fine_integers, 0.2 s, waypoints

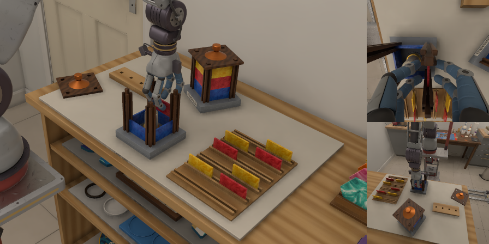R 700 -14 979, 0 0 -100, 100 3 0, 26, tips 19 -21 146, 18 21 146, -18 21 147, -18 -20 146. Camera -44 -733 1624, 62 54 -57, 68 -73 5
70006,-1423,97899,-21822,-22542,-6,2627,1886,-2077,14610,1842,2150,14640,-1842,2072,14708,-1842,-2029,14631

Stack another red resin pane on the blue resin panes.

70007,-1423,101399,-21826,-22544,-12,2550,1891,-2044,14592,1842,2086,14607,-1842,2048,14716,-1842,-2078,14610
